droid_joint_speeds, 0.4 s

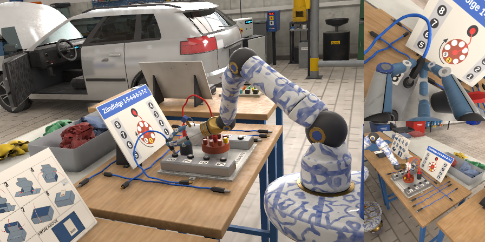R joints 22 52 -17 100 129 59 -56, 683 -238 936, 93 12 -35, 13 -99 -1, 9, tips 0 -27 145, 5 0 147, -5 1 147. Torso joints 544. Base. Camera -28 1111 1496, 42 -86 -30, -91 -41 -9

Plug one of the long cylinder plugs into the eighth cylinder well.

[0.01, 0.02, 0.00, 0.01, 0.01, 0.03, -0.03, 0.80, 0.000, 0.000, 0.000, 0.000, 0.000, 0.000, 0.000, 0.000, 0.000, 0.000, 0.000, 0.000, 0.000]
